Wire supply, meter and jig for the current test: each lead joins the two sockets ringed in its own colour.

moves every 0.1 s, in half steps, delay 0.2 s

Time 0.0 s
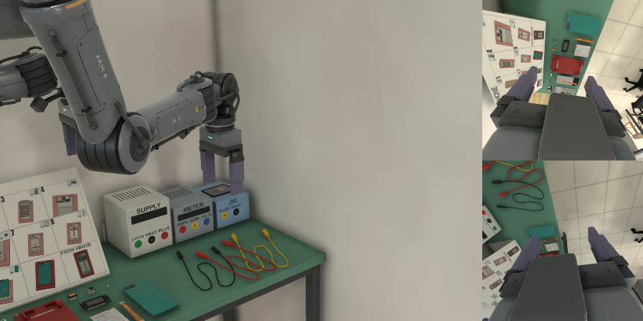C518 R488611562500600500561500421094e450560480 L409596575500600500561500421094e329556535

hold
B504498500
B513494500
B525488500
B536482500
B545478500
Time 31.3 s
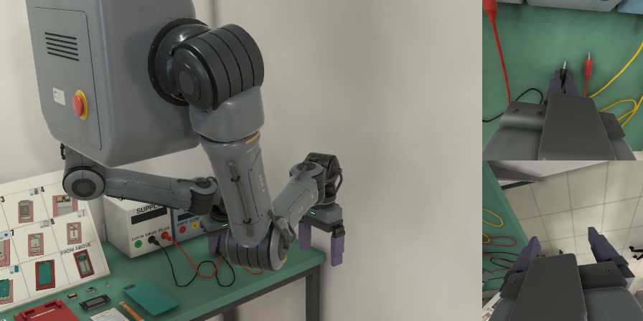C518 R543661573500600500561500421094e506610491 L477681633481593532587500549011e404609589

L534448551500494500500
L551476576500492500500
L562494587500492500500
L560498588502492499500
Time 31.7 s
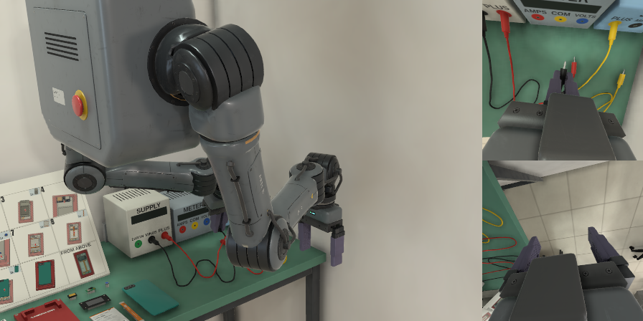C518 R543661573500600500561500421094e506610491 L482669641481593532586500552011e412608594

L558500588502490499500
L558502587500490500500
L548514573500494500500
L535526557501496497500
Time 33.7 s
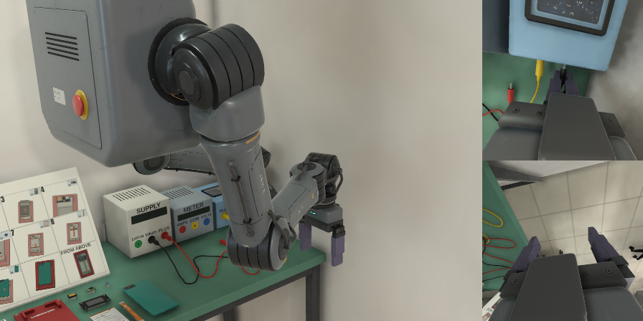C518 R544661573500600500561500421094e506609491 L495676675478593529580500560011e440601604

L474498530
hold
L488498512
L496500502503498503500
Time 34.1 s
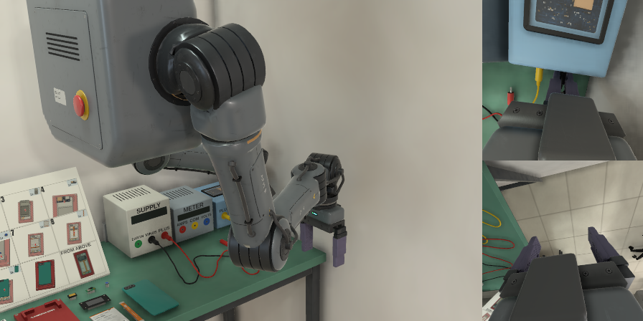C518 R544661572500600500561500421094e506609491 L494676677479593529580500560012e440601604

L499500498
L502500495
hold
hold
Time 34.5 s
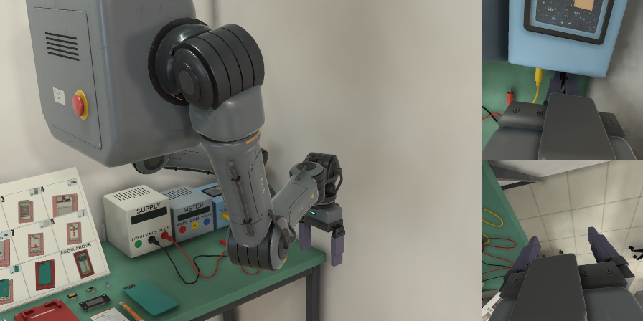C518 R543661573500600500561500421094e506609491 L494677677478593530580500560011e440601604

hold
L501500493500500500516
hold
hold
hold
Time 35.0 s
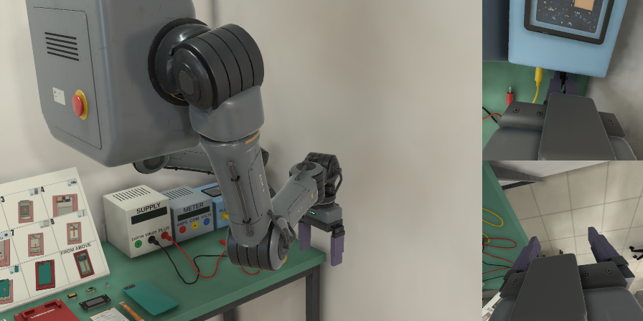C518 R543661574500600500561500421094e506609491 L494677677478593530580499560011e440601604

hold
hold
L501488497
L506470489
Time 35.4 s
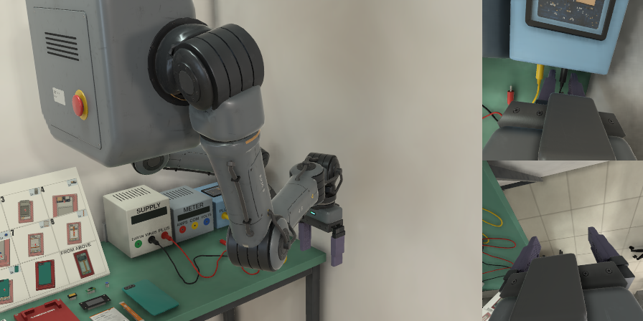C518 R543661573500600500561500421094e506609491 L494677676478593530580500560027e440601604

L503464471
L491470443500498500500
L475486419498496501500
L468498407498496501500
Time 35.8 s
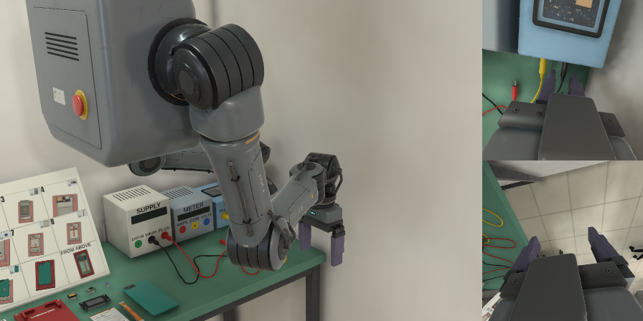C518 R543661573500600500561500421094e506609491 L495670671478593530580499560027e434604601

L467506410501496502500
L468512414
L475514428500498500500
L481514449
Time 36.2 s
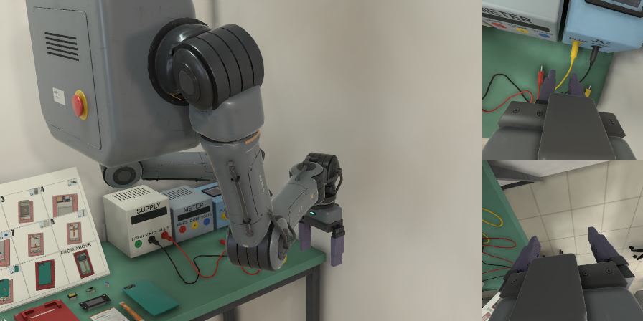C518 R543661573500600500561500421094e506609491 L488670649477593530578500562027e420608596

L490508472
L495502489
L499500498500498500500
hold
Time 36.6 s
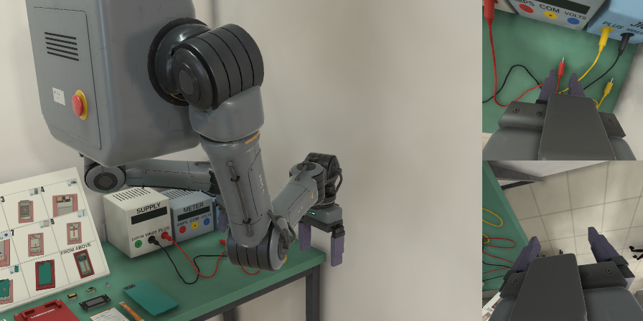C518 R543661573500600500561500421094e506609491 L485672642477593530578500563027e416608594

hold
hold
L494520507500502500500
L489538511500506500500
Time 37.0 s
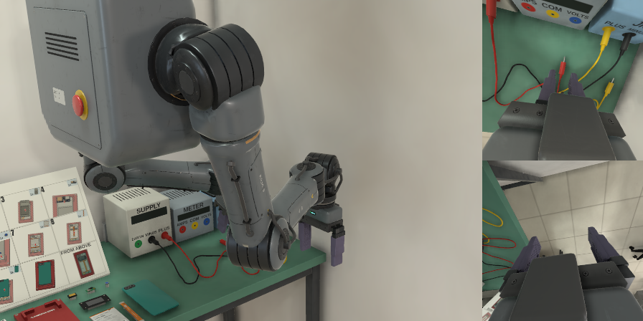C518 R543661573500600500561500421094e506609491 L485672642477593529577500563027e416608594

L489546509
L493544505500504500500
L499538503
L500528500
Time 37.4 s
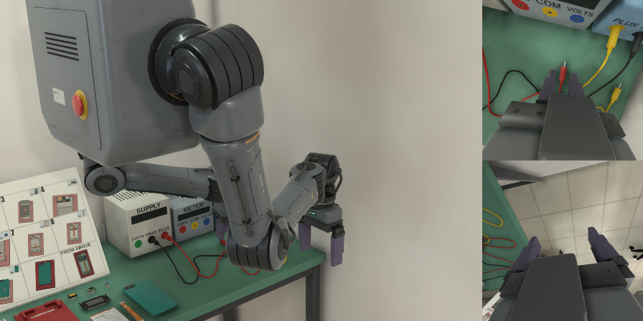C518 R543661573500600500561500421094e506609491 L483681644477593530579500561027e417610591

L500516500
hold
hold
L500500500500500500472
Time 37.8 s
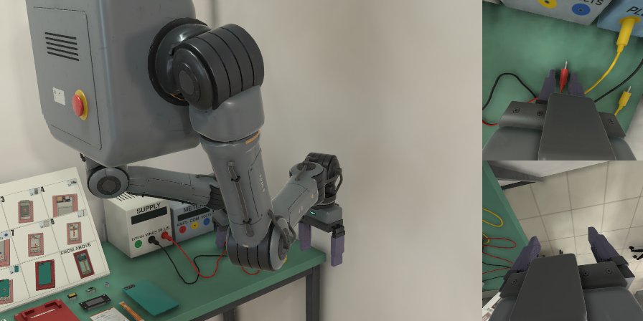C518 R543661573500600500561500421094e506609491 L483685644477593530580500560027e418610589

hold
hold
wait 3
L500496500
L500476500
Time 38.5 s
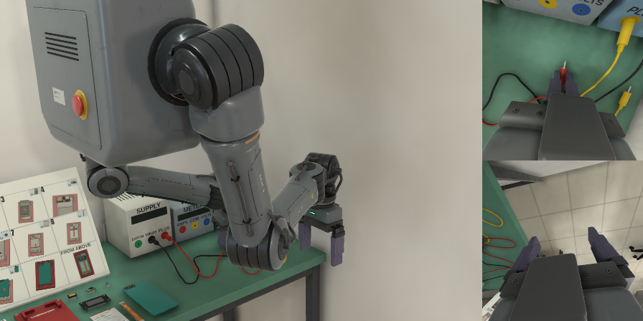C518 R543661573500600500561500421094e506609491 L483685644477593530580500560011e418610589

L494458500
L470458500
L439468495
L421484492
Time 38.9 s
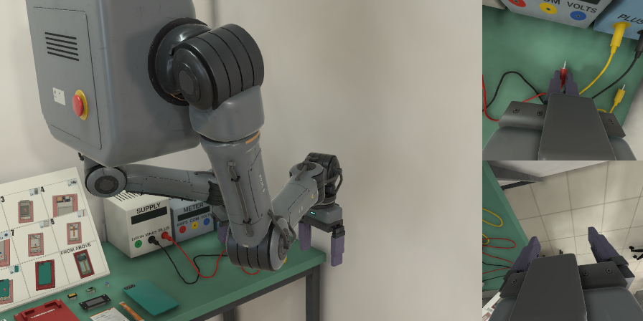C518 R543661573500600500561500421094e506609491 L482679644478593530580499560011e413609591

L421498492
L439504495
L458502498
L480500500
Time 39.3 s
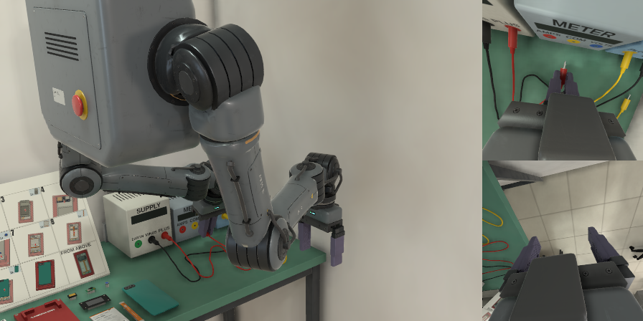C518 R543661573500600500561500421094e506609491 L466676642478593530580500560011e399609587

hold
L502500499
hold
hold
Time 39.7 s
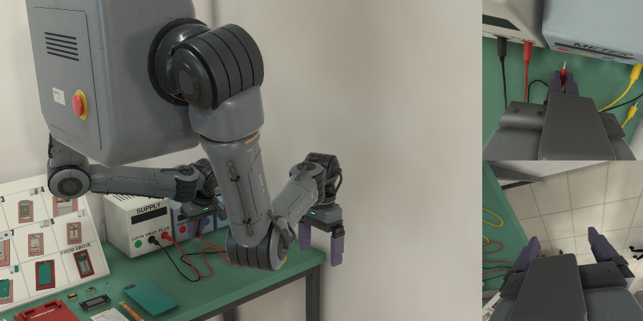C518 R543661573500600500561500421094e506609491 L462677642477593530580500560011e397608586

hold
L490500502
L481500506
L478500509
L483500511
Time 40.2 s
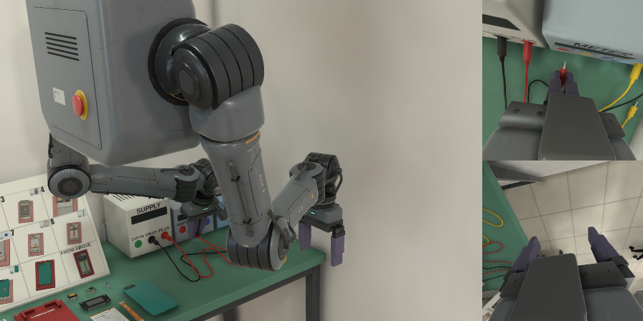C518 R543661573500600500561500421094e506609491 L461676642478593530580500560011e395608585

L488500512
L486500514
L484498520501500502500
L481498523
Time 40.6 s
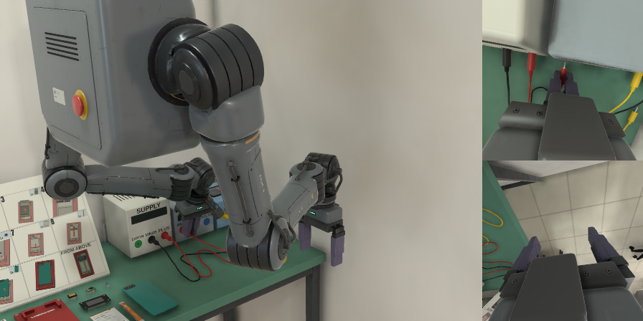C518 R543661573500600500561500421094e506609491 L457676645478593530580500560011e394608583

L478498526
L476498532505498502500
L477498529
L483496522
